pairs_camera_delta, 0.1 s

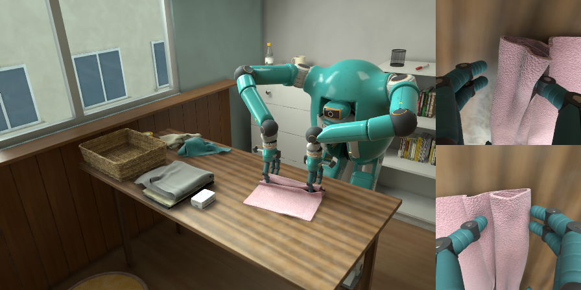R 236 135 1564, 10 87 48, 51 -46 72, 55, tips 0 -37 145, 12 36 147, -12 35 147. L 400 167 1469, 11 87 48, -51 47 -72, 55, tips 0 37 145, 12 -36 147, -12 -36 147. Base. Camera 1557, -6 -91 -40

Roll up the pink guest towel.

R: position x=-2 y=+0 z=-3 rotation rx=-2.1 ry=-0.4 rz=+1.2 grip=-1 thumb thumb_x=+0 thumb_y=+1 thumb_z=+0 index index_x=+0 index_y=+0 index_z=+0 middle middle_x=+0 middle_y=+0 middle_z=+0 | L: position x=-2 y=+0 z=-4 rotation rx=-2.2 ry=-0.1 rz=+1.2 grip=-1 thumb thumb_x=+0 thumb_y=+0 thumb_z=+0 index index_x=+0 index_y=+0 index_z=+0 middle middle_x=+0 middle_y=+0 middle_z=+0 | base forward=+0 left=+0 turn_left=+0.0
